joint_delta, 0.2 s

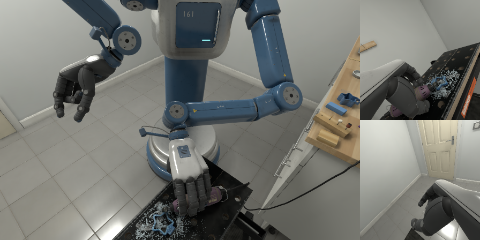R joints -43 139 26 141 -114 94 43, 572 -427 1035, 70 -24 -67, -42 -90 -11, 27, tips 22 32 177, 21 100 178, 9 62 106, -14 57 94, -31 55 85. L joints 53 11 -81 97 -9 -93 90, 760 -102 818, 43 3 -90, -88 -20 -43, 59, tips 21 -27 177, 30 -107 178, 5 -107 178, -18 -108 173, -39 -111 155. Torso joints 353. Camera 1023 -145 1433, -71 7 -70, 7 100 3

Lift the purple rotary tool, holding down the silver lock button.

R500500500500500500500499t500500500i501500500m500500500l501500500 L499498498495497502502484t500490500i500509500m500510500r500510500l500509500
